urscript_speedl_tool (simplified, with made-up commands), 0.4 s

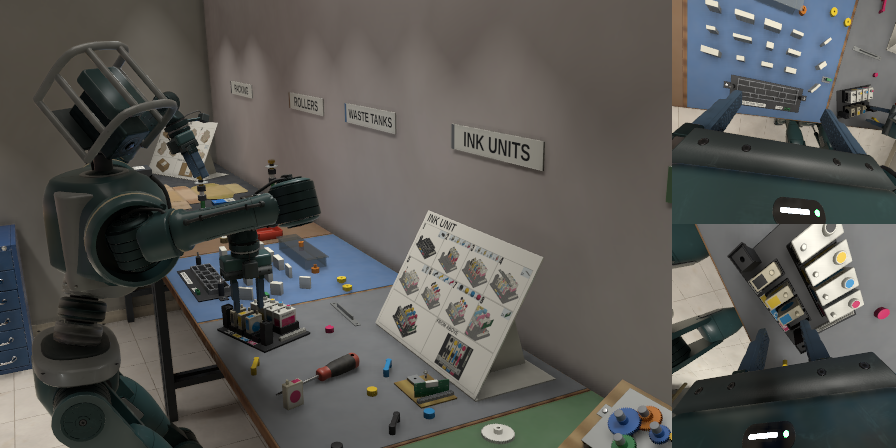R -225 613 1557, 0 100 0, 92 0 40, 45. L -395 384 1979, 36 93 -2, 37 -16 -91, 110. Base. Camera 703, -1 27 96, 100 4 0

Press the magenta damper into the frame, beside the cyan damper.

right: speedl(in_tool([-0.169, 0.000, 0.001, 0.01, 0.01, 1.48]), a=5)
right: rq_move(138)
left: speedl(in_tool([0.000, 0.000, 0.000, 0.00, 0.00, 0.00]), a=5)
left: rq_move(0)
set_base([0.000, 0.000, 0.000])
